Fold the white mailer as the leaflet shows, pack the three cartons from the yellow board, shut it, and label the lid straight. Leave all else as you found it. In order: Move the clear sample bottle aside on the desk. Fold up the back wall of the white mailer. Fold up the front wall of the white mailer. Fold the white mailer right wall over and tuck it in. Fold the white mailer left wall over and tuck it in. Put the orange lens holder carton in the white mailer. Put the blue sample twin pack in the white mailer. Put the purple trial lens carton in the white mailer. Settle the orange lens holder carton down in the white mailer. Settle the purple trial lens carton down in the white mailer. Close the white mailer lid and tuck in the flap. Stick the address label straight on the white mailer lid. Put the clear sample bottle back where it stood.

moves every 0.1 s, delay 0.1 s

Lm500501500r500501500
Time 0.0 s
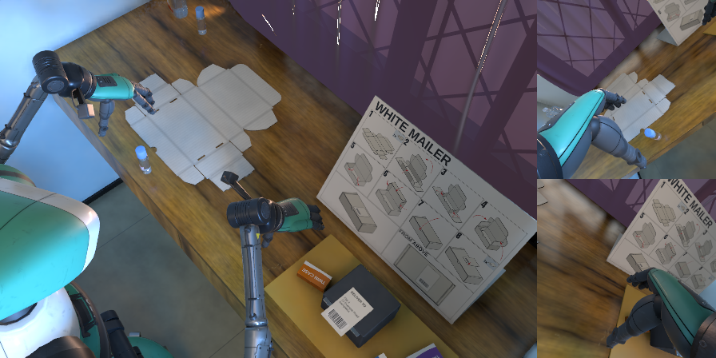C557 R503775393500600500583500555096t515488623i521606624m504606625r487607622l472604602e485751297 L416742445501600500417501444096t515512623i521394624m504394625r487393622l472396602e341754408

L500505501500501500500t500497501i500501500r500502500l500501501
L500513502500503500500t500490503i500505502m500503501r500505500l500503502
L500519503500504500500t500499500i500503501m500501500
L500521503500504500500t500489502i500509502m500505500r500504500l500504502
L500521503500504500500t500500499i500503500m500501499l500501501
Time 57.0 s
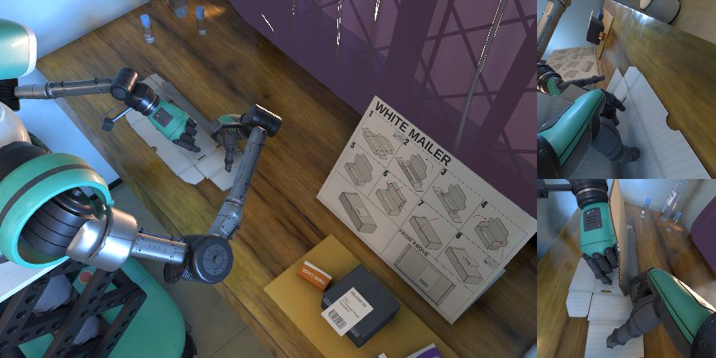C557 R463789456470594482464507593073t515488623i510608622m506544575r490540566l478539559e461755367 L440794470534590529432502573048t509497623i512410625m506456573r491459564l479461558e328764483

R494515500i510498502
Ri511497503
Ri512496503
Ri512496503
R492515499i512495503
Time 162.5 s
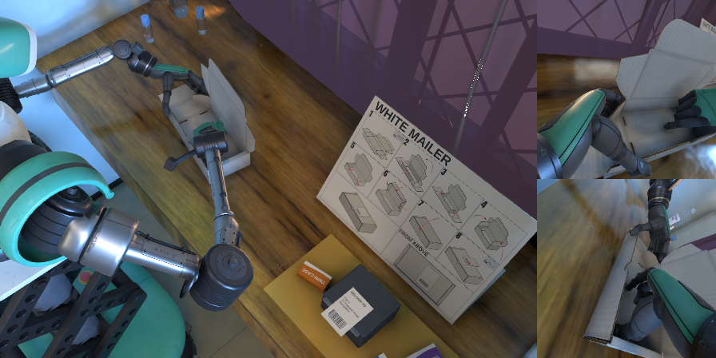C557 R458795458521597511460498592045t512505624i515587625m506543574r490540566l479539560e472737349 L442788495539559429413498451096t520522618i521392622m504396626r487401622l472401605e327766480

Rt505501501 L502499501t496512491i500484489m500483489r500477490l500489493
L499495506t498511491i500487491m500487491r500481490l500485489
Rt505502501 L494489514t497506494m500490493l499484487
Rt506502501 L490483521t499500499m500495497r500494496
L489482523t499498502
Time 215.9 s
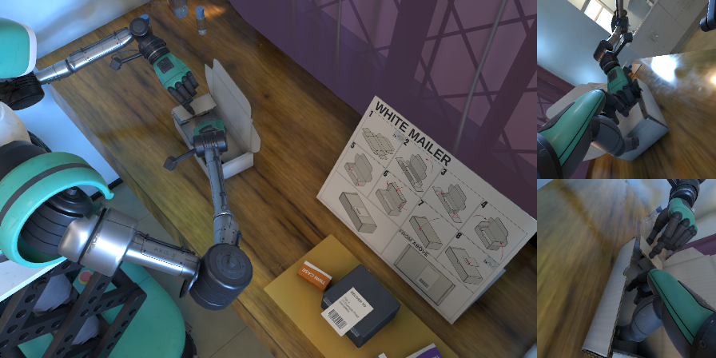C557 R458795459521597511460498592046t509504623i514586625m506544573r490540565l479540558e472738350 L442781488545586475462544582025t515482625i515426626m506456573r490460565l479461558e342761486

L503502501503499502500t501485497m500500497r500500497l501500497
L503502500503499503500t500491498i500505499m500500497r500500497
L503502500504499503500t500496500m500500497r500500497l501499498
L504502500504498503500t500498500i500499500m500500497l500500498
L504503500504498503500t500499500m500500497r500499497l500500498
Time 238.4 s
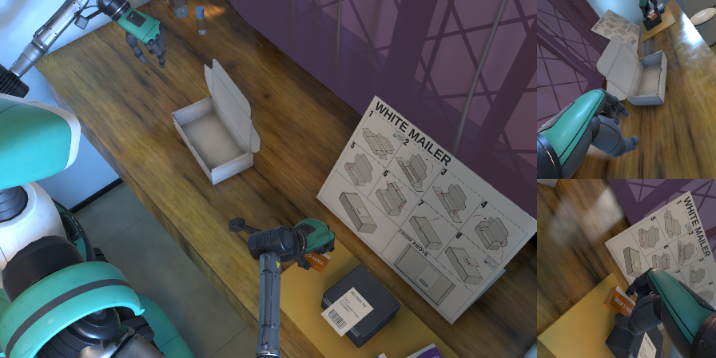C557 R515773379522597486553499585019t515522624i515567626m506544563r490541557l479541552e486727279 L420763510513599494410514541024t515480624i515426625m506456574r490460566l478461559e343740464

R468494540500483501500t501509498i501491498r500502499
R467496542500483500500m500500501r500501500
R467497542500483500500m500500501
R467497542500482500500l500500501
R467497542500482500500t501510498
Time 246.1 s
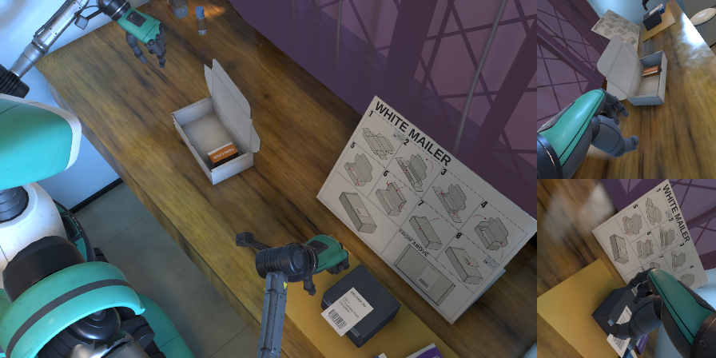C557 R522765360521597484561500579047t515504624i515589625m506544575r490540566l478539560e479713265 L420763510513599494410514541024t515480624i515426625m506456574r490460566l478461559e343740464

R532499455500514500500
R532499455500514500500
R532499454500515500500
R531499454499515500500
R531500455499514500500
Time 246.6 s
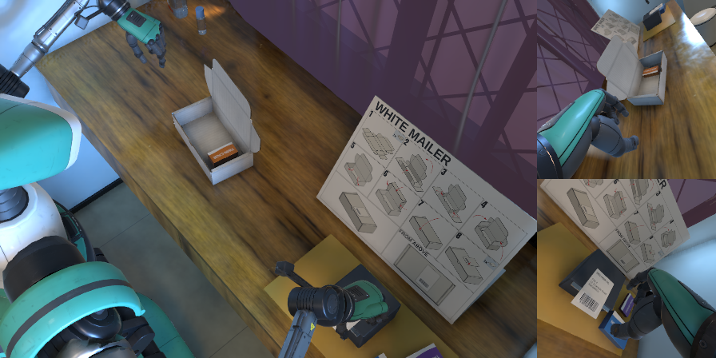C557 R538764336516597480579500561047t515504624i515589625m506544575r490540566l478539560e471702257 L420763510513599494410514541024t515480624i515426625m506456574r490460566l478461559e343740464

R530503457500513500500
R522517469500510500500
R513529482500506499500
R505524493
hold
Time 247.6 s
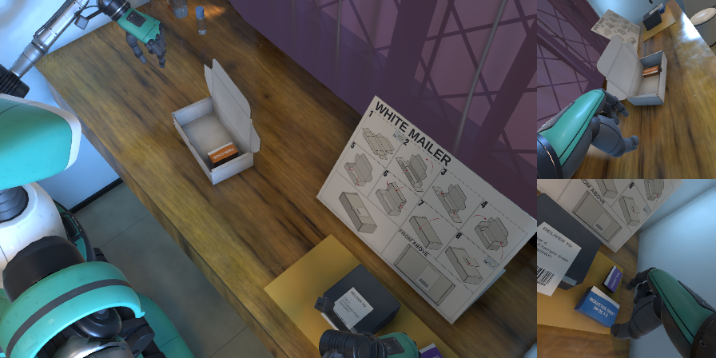C557 R550773317512597477590500544047t515504624i515589625m506544575r490540566l478539560e470701255 L420763510513599494410514541024t515480624i515426625m506456574r490460566l478461559e343740464

R501539500500497501500
R501534500500497500500
R500527500
R499518500
R500509500
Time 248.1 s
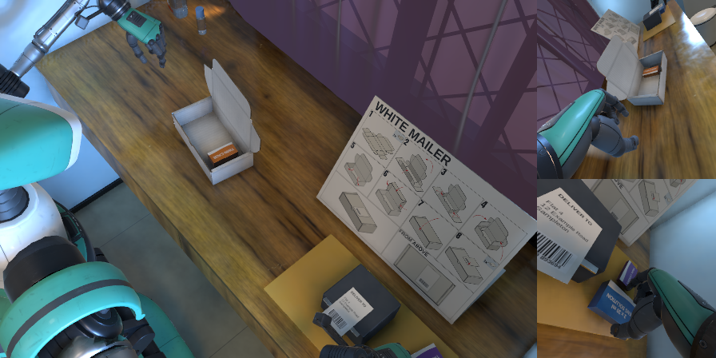C557 R551790317512597477588500548047t515504624i515589625m506544575r490540566l478539560e473706258 L420763510513599494410514541024t515480624i515426625m506456574r490460566l478461559e343740464

hold
hold
Rt500502500i500496500
Rt500505500i500494500
Ri500494500
Rt500504500i500494500
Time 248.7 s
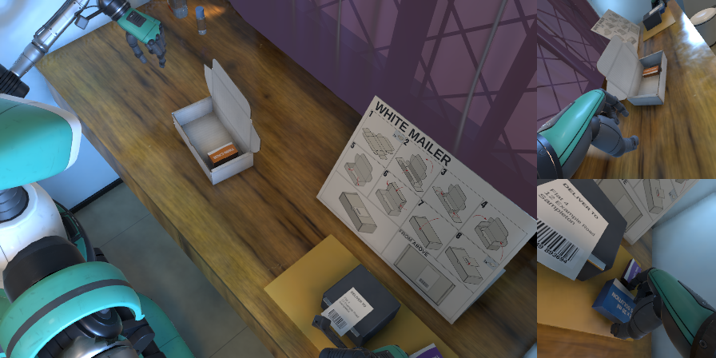C557 R551792317512597477588500548044t515506624i515586625m506544575r490540566l478539560e473708258 L420763510513599494410514541024t515480624i515426625m506456574r490460566l478461559e343740464

Rt500504500i500494500
Ri500495500
Rt500498500i500495500
Rt501500500i500499500
Rt501508500i501493500m500500498r500500499l501500499
Rt501515499i501487498m500500497r500500497l501500497
Rt501518498i502483497m500500497
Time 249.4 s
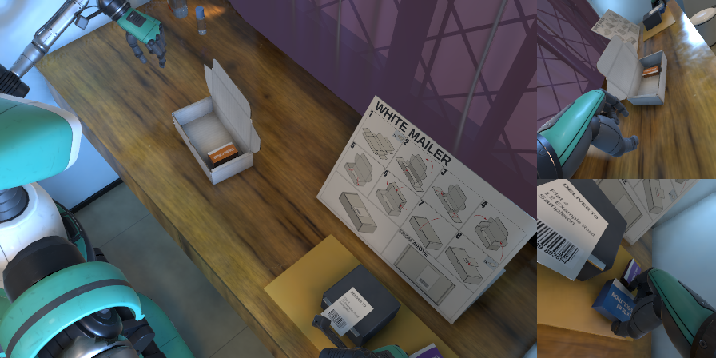C557 R551792317512597477588500548036t515509624i515577625m506544574r490540566l479539559e473708258 L420763510513599494410514541024t515480624i515426625m506456574r490460566l478461559e343740464

Rm500500497r500500497
Rt501519498i502482497m500500497r500500497l500500498
Rm500500497l501500498
Rm500500497r500500497l501501498
R500496500m500500497r500500497l500501498
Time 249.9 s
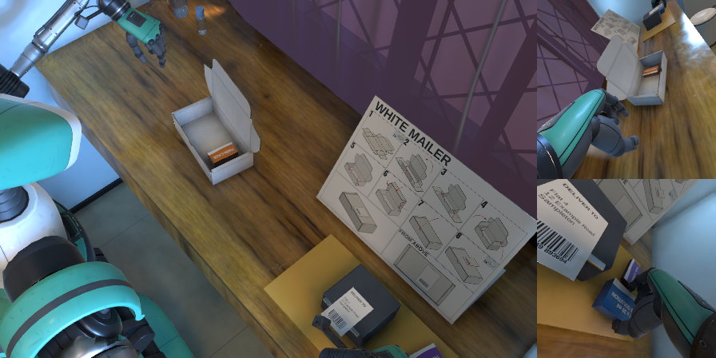C557 R551792317512597477588500548034t515511624i516576625m506544569r491540561l479539555e473708258 L420763510513599494410514541024t515480624i515426625m506456574r490460566l478461559e343740464

R500477500
R500455500m500500497r499501498l500500498
R498444501
R495448505500498500500m500500497r500501498l500501498
R490459514500495500500
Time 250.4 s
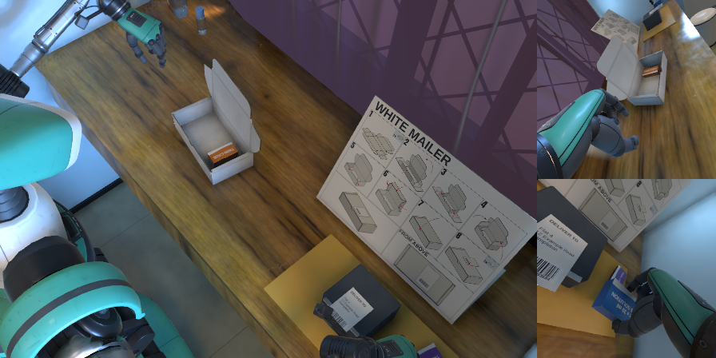C557 R551775318513597478588499548034t515511625i516576625m506544565r490541558l479540552e470701256 L420763510513599494410514541024t515480624i515426625m506456574r490460566l478461559e343740464

R484472523500493501500
R476485534500490501500m500501499r499502499l500501499
R471494542499487500500
R468499546499486500500
R467500546500486500500
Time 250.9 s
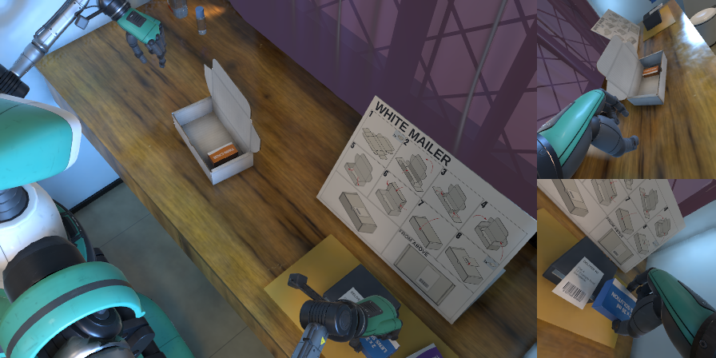C557 R540764334517596479578500562034t515511625i516576625m506545562r490542556l478542551e470700256 L420763510513599494410514541024t515480624i515426625m506456574r490460566l478461559e343740464

R467500546500486500500
R467500546500486500500
R468500546501486500500e516522519
R468500546501486501500e517522523
R468500546500485501500e517524525
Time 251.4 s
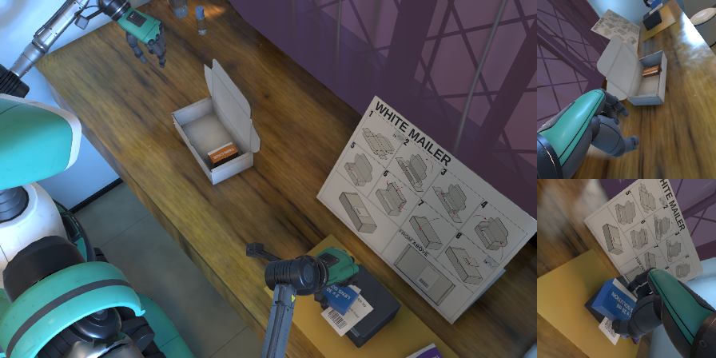C557 R524765358521596484560500580034t515511625i516576625m506545562r490543556l478542551e477711262 L420763510513599494410514541024t515480624i515426625m506456574r490460566l478461559e343740464

R467501546500485500500e517525530
R467500546500486500500
R467499546501486500500
R467500546501486500500
R468500546500486500500
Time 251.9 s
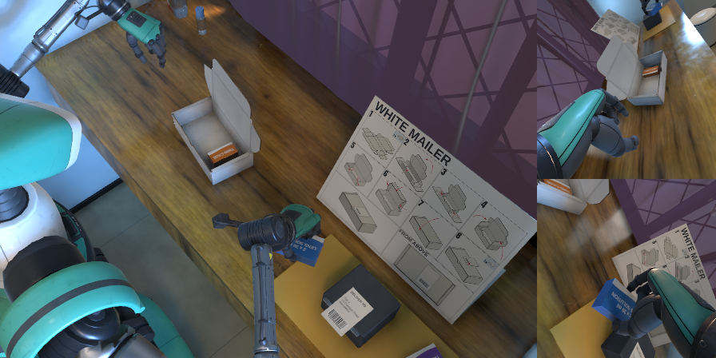C557 R507765383524597490538500593034t515511625i516576625m506545562r490543556l478542551e486724278 L420763510513599494410514541024t515480624i515426625m506456574r490460566l478461559e343740464

R468500546500486500500
R468500546500486500500
R467500546501486500500e505511544
R467500546501486500500
R467500546501486500500
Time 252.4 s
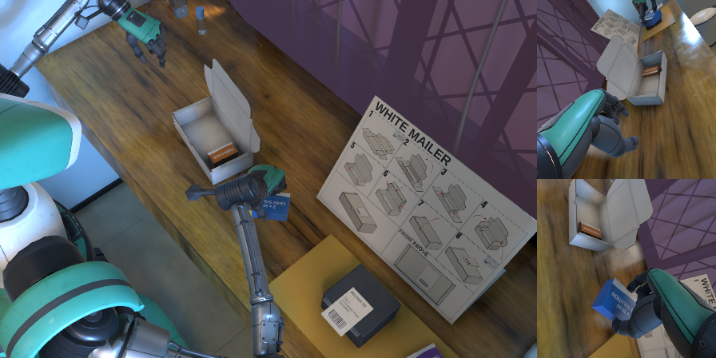C557 R491765407526597496513500599034t515511625i516576625m506545562r490543556l478542551e491733301 L420763510513599494410514541024t515480624i515426625m506456574r490460566l478461559e343740464

R468500545500485500500
R468499545500485500500
R468499546501486500500
R468500546501486500500
R468500546501486501500
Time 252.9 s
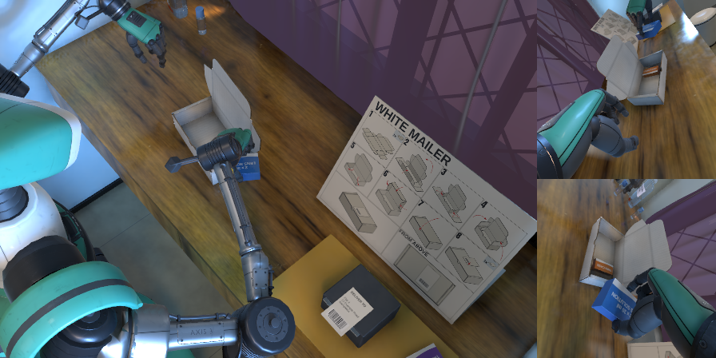C557 R474765432526597503487501599034t515511625i516576625m506545562r490543556l478542551e489736325 L420763510513599494410514541024t515480624i515426625m506456574r490460566l478461559e343740464

R468499546501486501500e487494544
R468500546501486500500
R469500546501486500500
R468499546501486500500
R468499545501486500500
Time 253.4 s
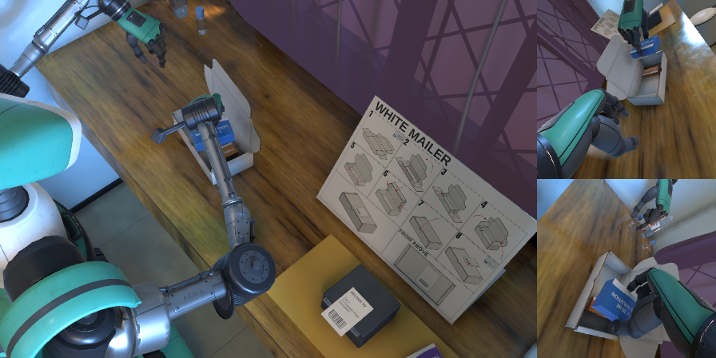C557 R458766456524597509463501593034t515511625i516576625m506545562r490543556l478542551e482734349 L420763510513599494410514541024t515480624i515426625m506456574r490460566l478461559e343740464

R470500542501487500500e475480538
R481500527501492501500e486482523
R494498511502497501500
hold
hold
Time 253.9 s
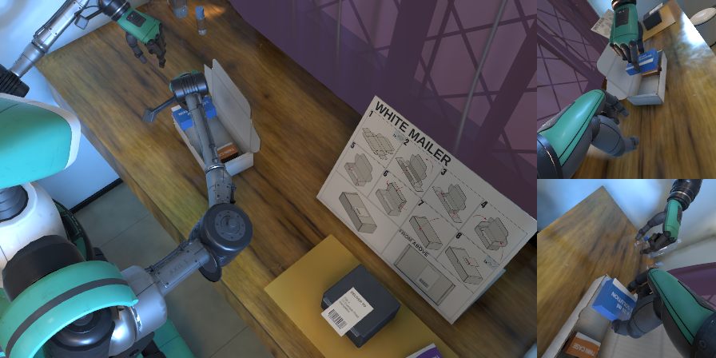C557 R448766471522597513449500586034t515511625i516576625m506545562r490543556l478542551e472727364 L420763510513599494410514541024t515480624i515426625m506456574r490460566l478461559e343740464

hold
hold
R508516506e500494503
R514532511e498490506
R515539511e496492507
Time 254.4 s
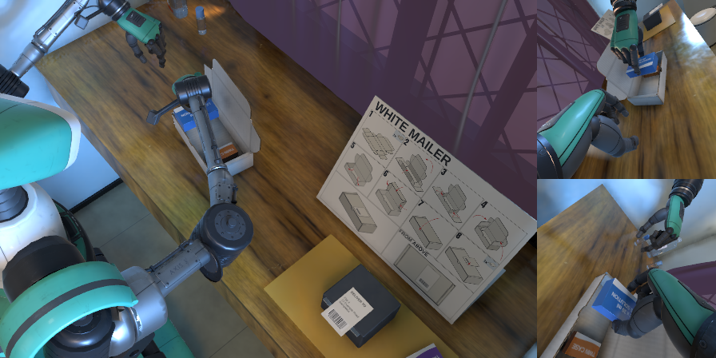C557 R450770472522597513449500586034t515511625i516576625m506545562r490543556l478542551e472726364 L420763510513599494410514541024t515480624i515426625m506456574r490460566l478461559e343740464

R509538507e493502505
R505536503e492510503
R501533500
R500525499
R500517500500500499500t502514499i501487498
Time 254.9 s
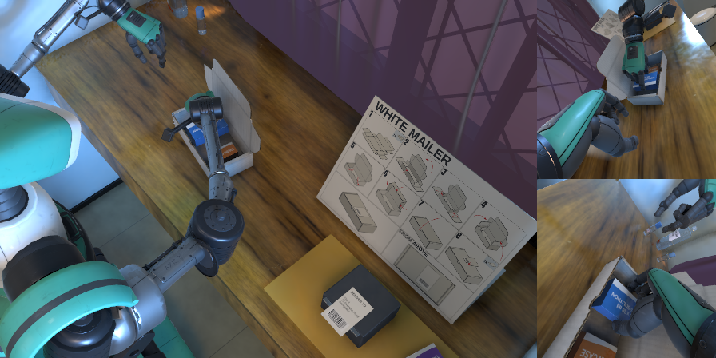C557 R453789475522597513449500586034t515511625i516576625m506545562r490543556l478542551e469728367 L420763510513599494410514541024t515480624i515426625m506456574r490460566l478461559e343740464

R500508500t500505500i500495500
Rt500499500i500501500
Rt499499500i500501500
Rt499498500i500501500
Rt500498500i500502500
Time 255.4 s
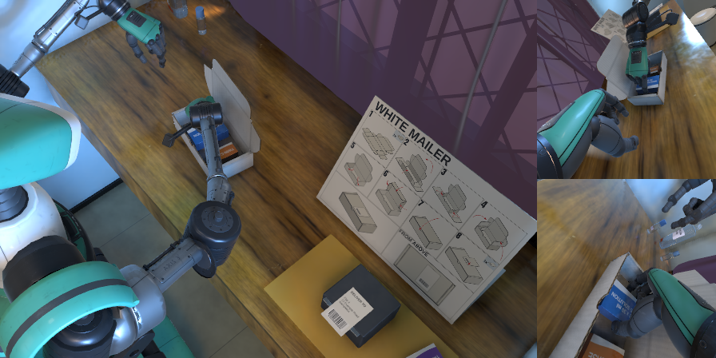C557 R453792475523596513449500586037t516509625i516578626m506545562r490543556l478542551e467730367 L420763510513599494410514541024t515480624i515426625m506456574r490460566l478461559e343740464

Rt500495500i500507500m500500502r500499501l500499501
Rt500495500i500509500m500499506r501497503
Rt500498500m500498507r500498506l500499504
Rt500501500m500499507l501498506
Rm500500506r500500503
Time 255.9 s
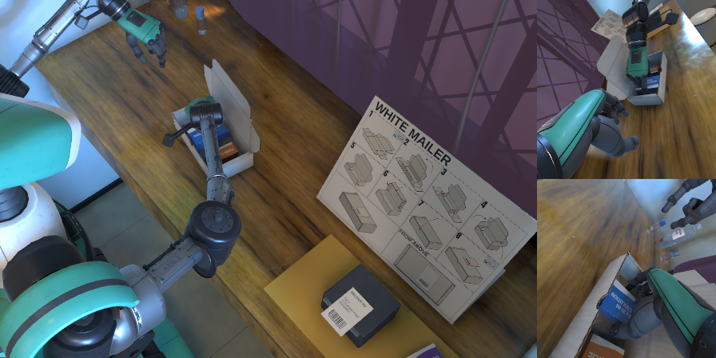C557 R453792475523596513449500586046t515504625i515587626m506543569r490540560l478541553e467730367 L420763510513599494410514541024t515480624i515426625m506456574r490460566l478461559e343740464

Rr500500502l500500503
Rr500500502l500500502
Rm500500501r500500502
Rr500500502l501499502
R500496500r500500502
R500478500r500500502
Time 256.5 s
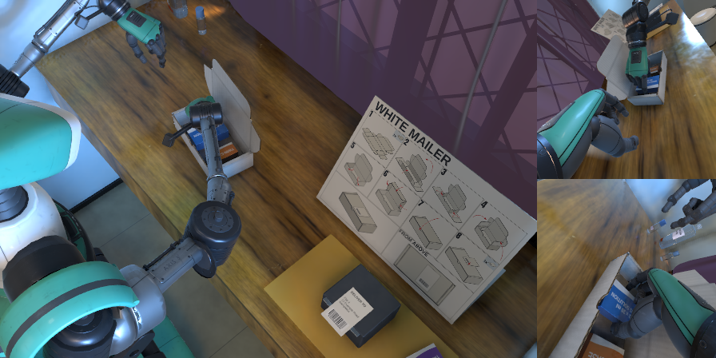C557 R453792475523597513449500586045t515506625i515588626m506543574r490540564l478539559e467730367 L420763510513599494410514541024t515480624i515426625m506456574r490460566l478461559e343740464

R499457499
R495446496
R491448492t500499500e515475496
R494457486500502500500e519474491
R501468479499505500500t500497500i500503500e522479485
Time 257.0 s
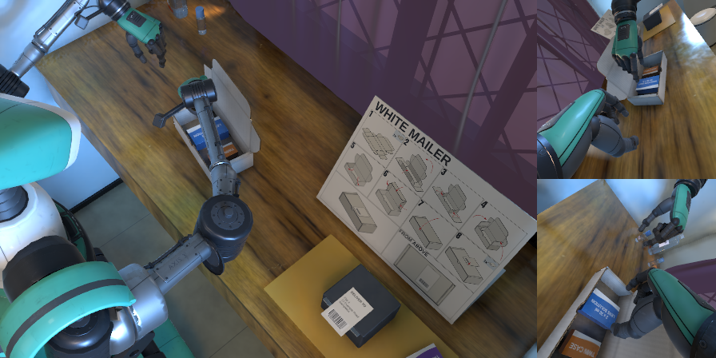C557 R451770473523596514449500586045t515506625i515588626m506543574r490540566l479539560e473722365 L420763510513599494410514541024t515480624i515426625m506456574r490460566l478461559e343740464

R515483469499508501500e526489475
R528494463499511501500t500496500i500504500e529496466
R535500459500513500500t500496500i500504500e528498461
R536503458499514500500t500496500i500504500
R537502459499514500500t500496500i500504500
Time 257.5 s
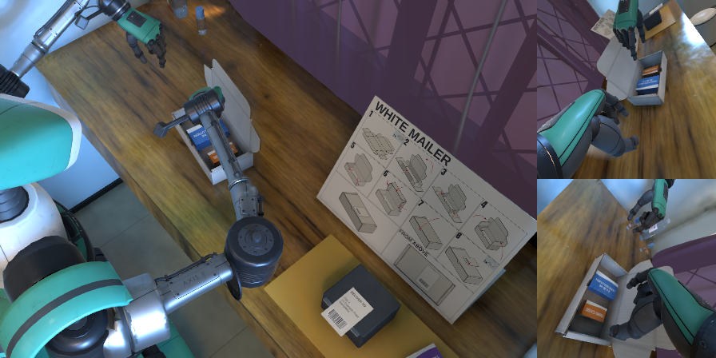C557 R462764455525596510465499594052t515501625i515593626m506543574r490540566l479539560e486716351 L420763510513599494410514541024t515480624i515426625m506456574r490460566l478461559e343740464

R537503459499514500500t500496500i500504500
R537503459499514500500t500496500i500504500
R537503458499514500500t500496500i500503500e513498458
R537503458499514500500t500496500i500503500e511497458
R537502459500514500500e508497458
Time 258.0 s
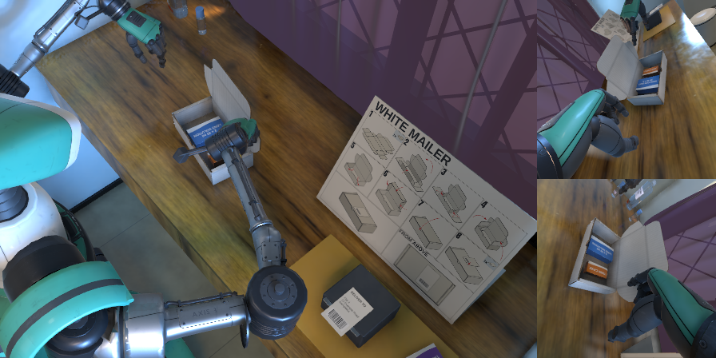C557 R481765433526596503490500599062t515494625i515599626m506543574r490540566l479539560e495716329 L420763510513599494410514541024t515480624i515426625m506456574r490460566l478461559e343740464

R537502459500514500500
R537501459499513500500
R536502459499513500500i500502499
R536502459499514500500
R537502459499514500500e496495463
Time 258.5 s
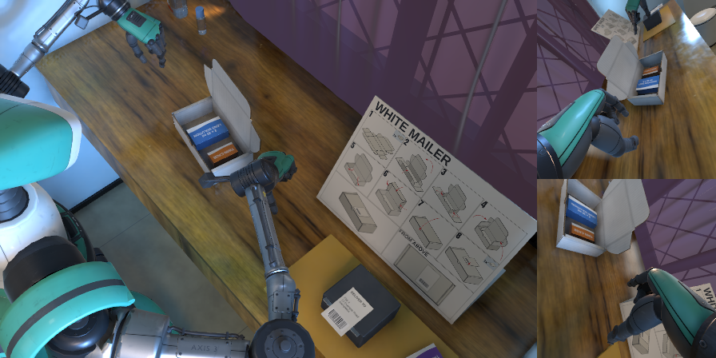C557 R499766412526597497514499599063t515492624i515598626m506543574r490540566l479539560e497715307 L420763510513599494410514541024t515480624i515426625m506456574r490460566l478461559e343740464

R537501460500514500500e494493465
R537501460500514500500e493494467
R536500459500514500500e491496469
R536501459499514500500e491496471
R537500460499514500500e490495472
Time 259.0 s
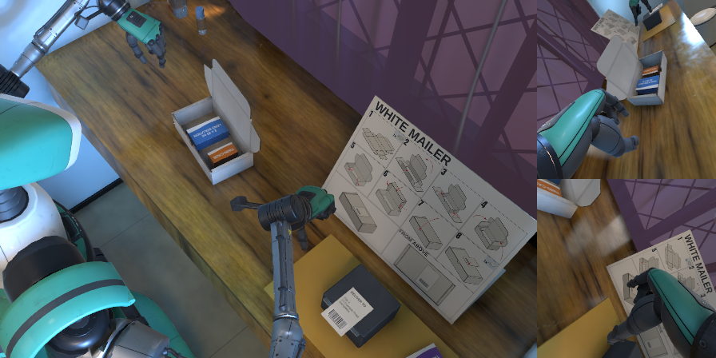C557 R518766390524597491538499592062t515492624i515597626m506543574r490540566l479539560e493713289 L420763510513599494410514541024t515480624i515426625m506456574r490460566l478461559e343740464

R537501460499513500500e490495476
R537499460500513500500
R537500459500514500500
R536500459500514500500
R537500459500514500500
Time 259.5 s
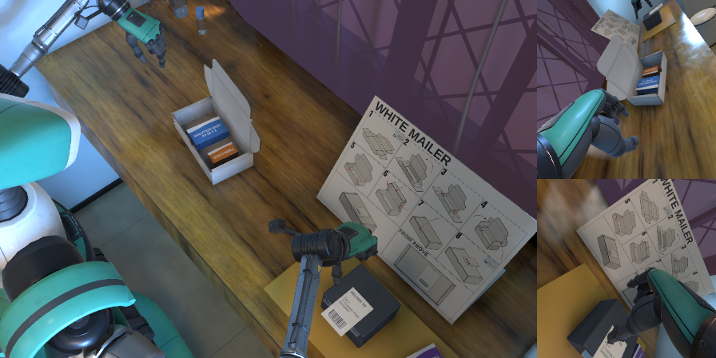C557 R537767369521597485560500580063t515492624i515597626m506543574r490540566l479539560e488711276 L420763510513599494410514541024t515480624i515426625m506456574r490460566l478461559e343740464

R537500459500514500500
R537500459500514500500
R537500460499514499500
R537500460499514499500
R537500460500514500500
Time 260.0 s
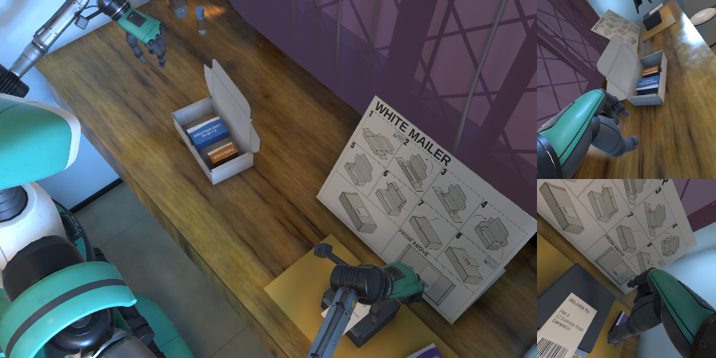C557 R556767347516597480578500563063t515492624i515597626m506543574r490540566l479539560e484709270 L420763510513599494410514541024t515480624i515426625m506456574r490460566l478461559e343740464

R537500459500514500500
R534503461500513500500
R525516472500510499500
R515529484500506499500e503504505
R506524494e503502504
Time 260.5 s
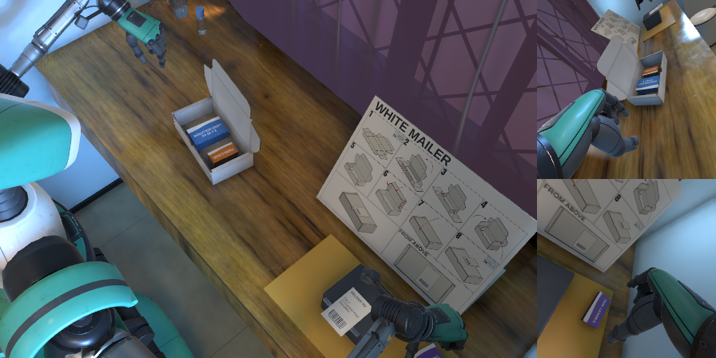C557 R572771329511597477590500545063t515492624i515597626m506543574r490540566l479539560e484710270 L420763510513599494410514541024t515480624i515426625m506456574r490460566l478461559e343740464

R502509498
hold
R499499500
hold
hold
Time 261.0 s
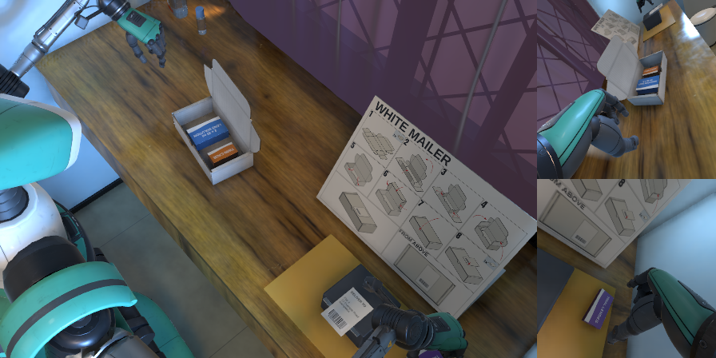C557 R572776328511597477590500544063t515492624i515597626m506543574r490540566l479539560e484711271 L420762510513599494410514541024t515480624i515426625m506456574r490460566l478461559e343740464

R500516500
R499531500
R499539500
R499535500500501500500
R499527499
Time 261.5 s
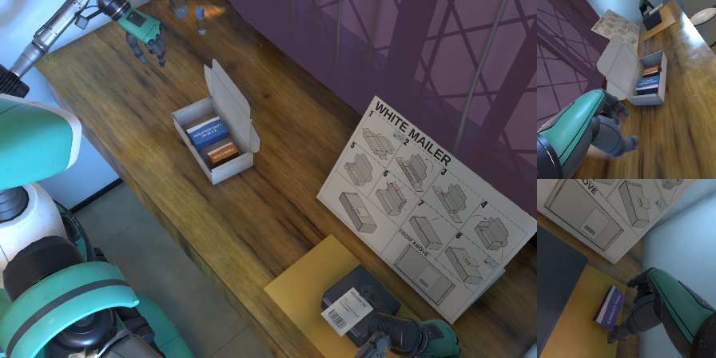C557 R572788328511597477590500544063t515492624i515597626m506543574r490540566l479539560e485713273 L420763510513599494410514541024t515480624i515426625m506456574r490460566l478461559e343740464

R500518500
R500508500
hold
Ri500505499
Rt500502500i500503499
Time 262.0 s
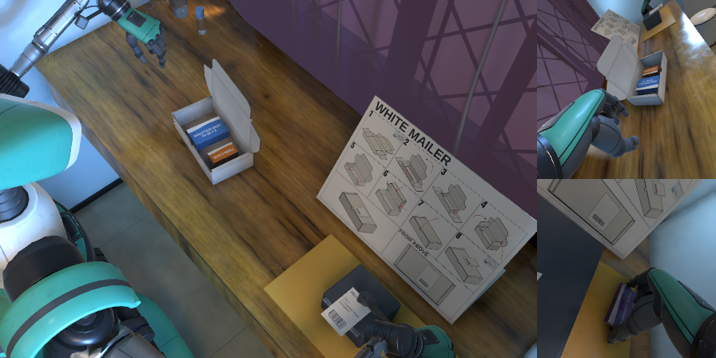C557 R572794328511597477590500543063t515493624i515597626m506543574r490540566l479539560e486716275 L420763510513599494410514541024t515480624i515426625m506456574r490460566l478461559e343740464

Rt500504500i500500499
R500500500t500504500i500497500
Rt500505500i500495500
Rt500505500i500495500
Rt500505500i500495500
Rt500505500i500495500
Rt501506500i500495500
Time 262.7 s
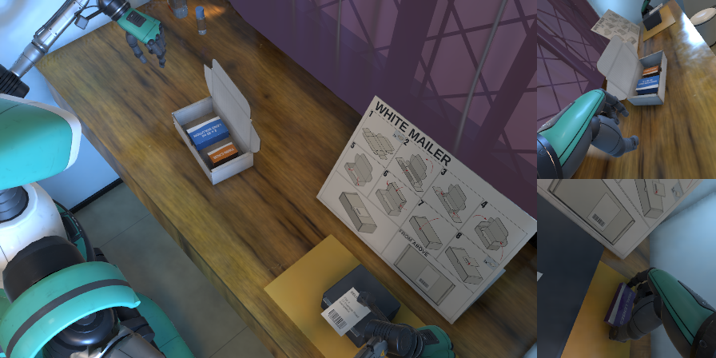C557 R572794328511597477590500543055t515498624i515594625m506543574r490540566l479539560e486716275 L420763510513599494410514541024t515480624i515426625m506456574r490460566l478461559e343740464

Rt501506500i500495500
Rt501503500i500499500
Rt500508501i500493501l500500499
Rt501514501i501486501m500500497r500500497l500500497
Rt501520500i501480500l501500497
Rm500500497r500500497
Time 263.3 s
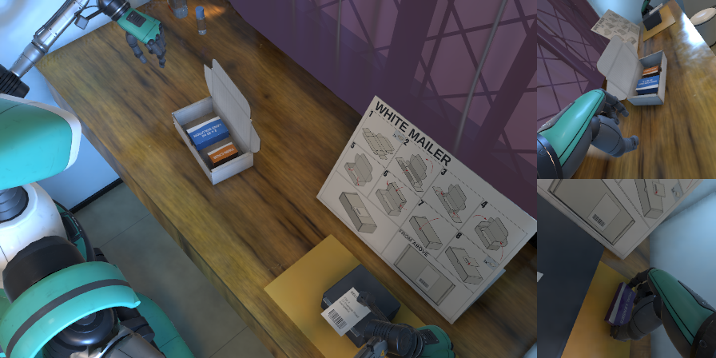C557 R572794328511597477590500543050t514502624i515591626m506543573r490540565l479539559e486716275 L420763510513599494410514541024t515480624i515426625m506456574r490460566l478461559e343740464

Rm500500497r500500497l501501497
Rm500500497
Rm500500497r500500497
R500498499m500500497r500500497l500500498
R500479499
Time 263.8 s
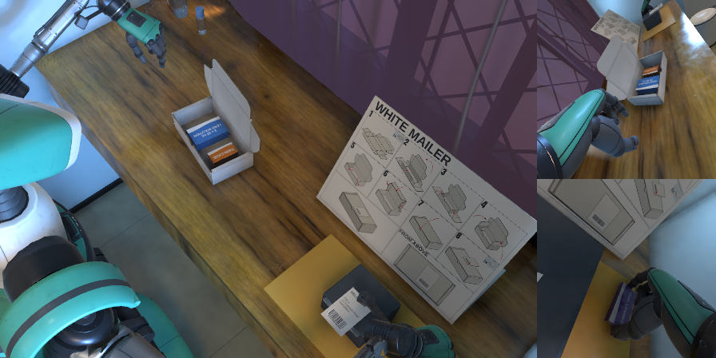C557 R572794328511597477590500543049t514503624i515590626m506543568r490540560l479540554e486716275 L420763510513599494410514541024t515480624i515426625m506456574r490460566l478461559e343740464

R500457500m500500497r500501497l500500498
R499446502500499500500
R496449504500498500500
R490460511500496500500m500501498r500501499l500501499
R483471519500494500500
